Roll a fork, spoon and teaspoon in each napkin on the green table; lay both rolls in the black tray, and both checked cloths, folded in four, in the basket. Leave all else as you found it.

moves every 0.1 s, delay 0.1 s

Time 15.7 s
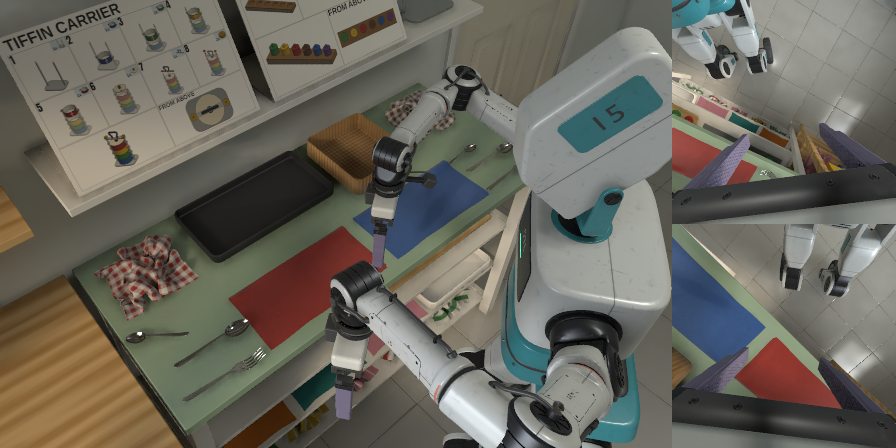C548 R531759469500600500480500402128e576694532 L514735369500600500480500402128e559661313

B500500552
L500500501 B500500544
R500500501 B500500537
B500500528
B500500519
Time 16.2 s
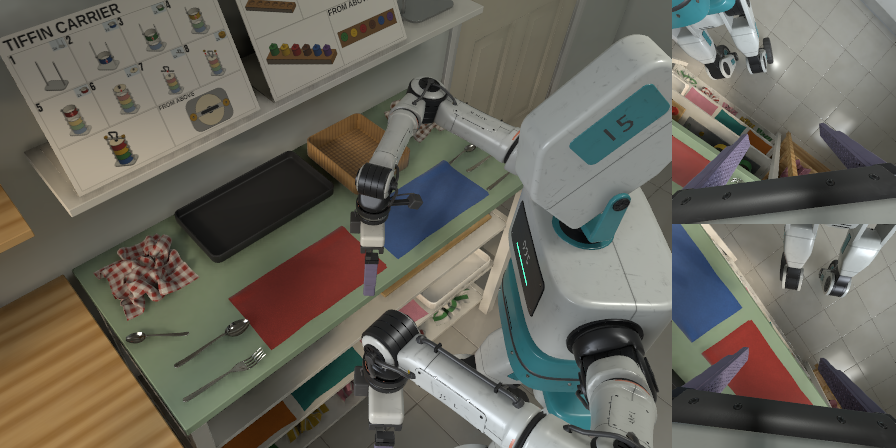C548 R523759451500600500498500400128e555694520 L524735349500600500498500400128e580660301

B500500509
R500500501 L499500501 B505500502
B518500500
B533500500
B545500500
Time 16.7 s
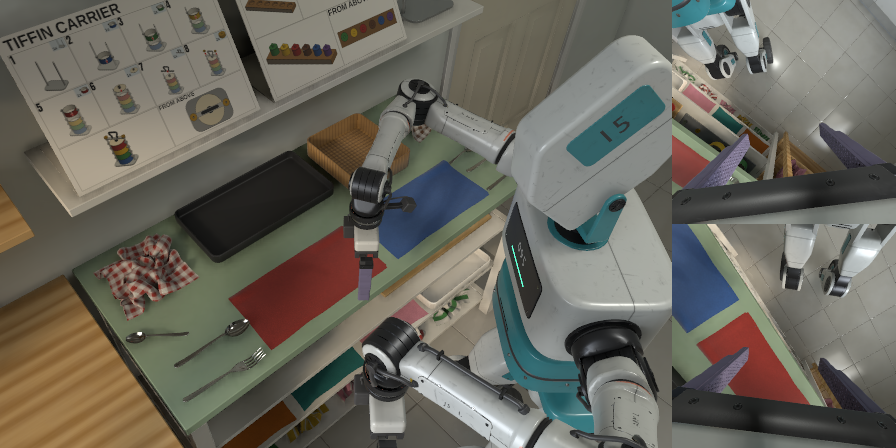C548 R518759449499600500500500400128e548694518 L521734347499600500500500400128e580660300

R499501500 B551500500
B548500500
B538500500
B523500500
B507500499
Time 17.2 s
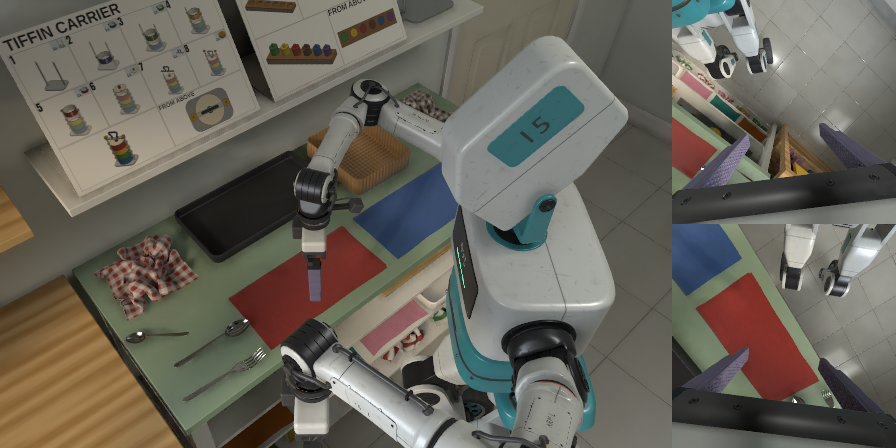C548 R493759449500600500500500400128e524694518 L495735347500600500500500400128e556660300

B498500493
B497500482
B499500471
R499501501 B501500461
R500500501 L500500501 B501500452
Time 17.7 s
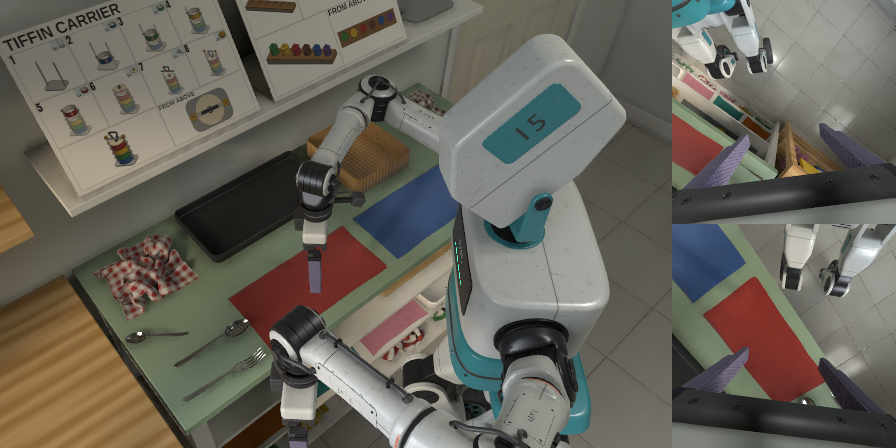C548 R496759455500600500494500400128e527694522 L491735354500600500494500400128e548660302

B500500444
L500500501 B500500438
B501500432
L499500501 B501500427
R500500501 B500500423
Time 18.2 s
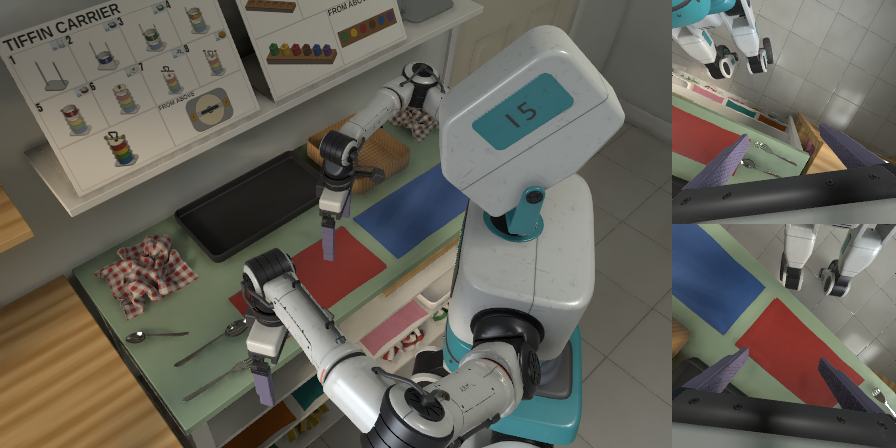C548 R508759478500600500471500404128e552694535 L480735381500600500471500404128e525660316

R501500501 B499500422
B500500422
B500500424
B500500427
B500500431
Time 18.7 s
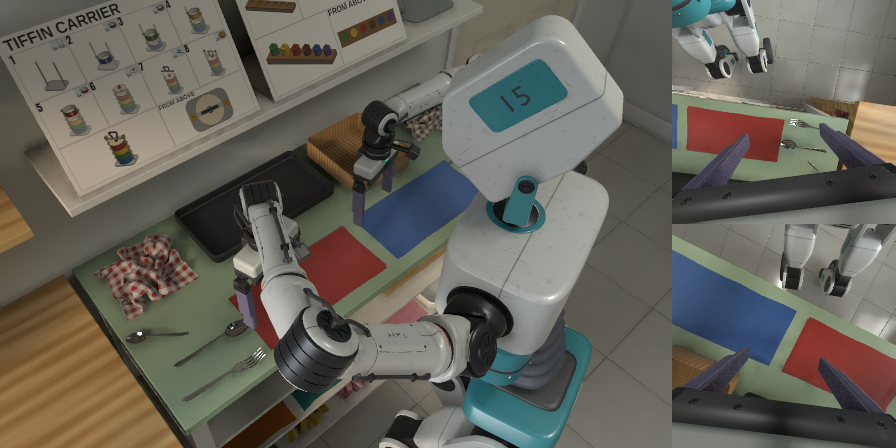C548 R531759502500600500444500417128e590694543 L475735417500600500444500417128e499660343

B500500436
B500500443
L500500499 B500500451
R499500499 B500500460
B500500470
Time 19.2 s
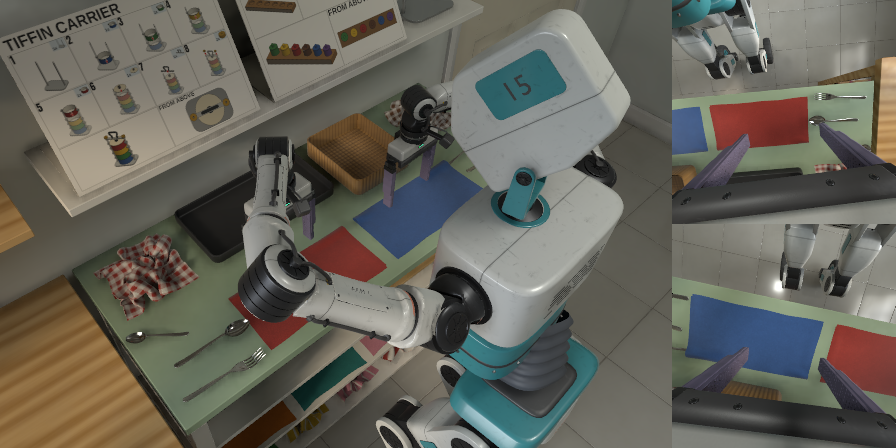C548 R552759515500600500427500432128e620694542 L479735444500600500427500432128e485660368

B500500480
L500500499 B500500490
R499500500
L499500499
hold
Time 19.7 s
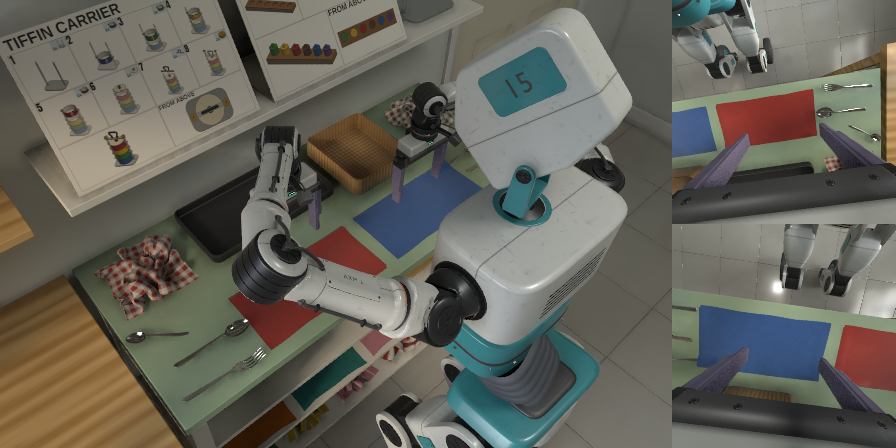C548 R556759517500600500424500436128e628694540 L480735450500600500424500436128e482660375

hold
hold
L499502498500502500500
L497504495500505500493
L494506491500508500500
L491509488500511500485
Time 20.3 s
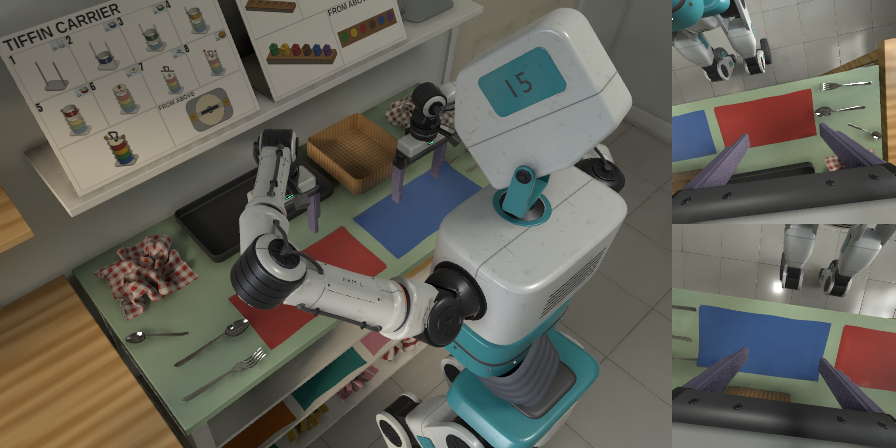C548 R556759517500600500424500436128e628694540 L479736448500600500420500440128e481661374

L489512485500515500500
L488513482500517500477
L487513481500517500500
L487513482500518500493
L487514482499518500500
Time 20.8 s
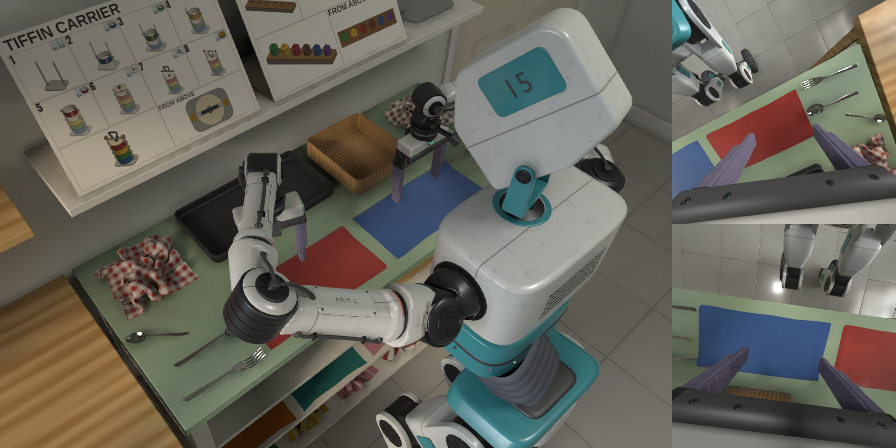C548 R556759517500600500424500436128e628694540 L473742439500600501406501466098e479669365

L487514482499518501492
L488514481500518501500
L488513481500517500493
L487513482500517500500
L487513482500518500492
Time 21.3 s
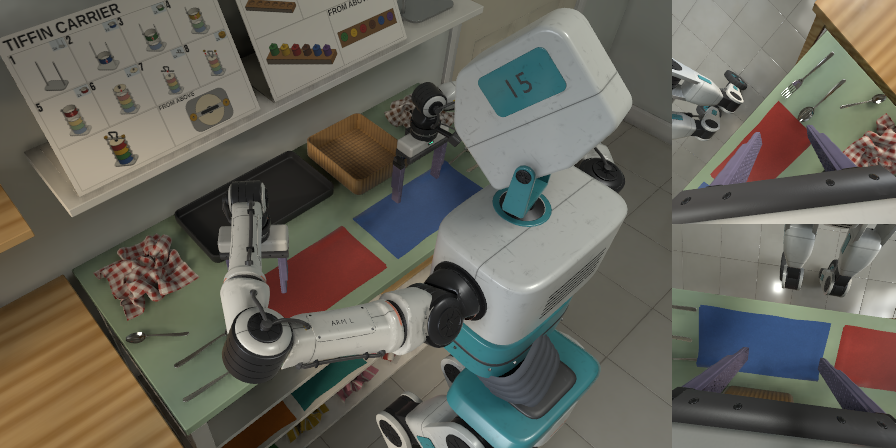C548 R556759517500600500424500436128e628694540 L466750429500600500400500499083e477679356

L487513482499518500500
L487514482499517501493
L487514482500517501500
L487513481500518500492
L487513481500518500500
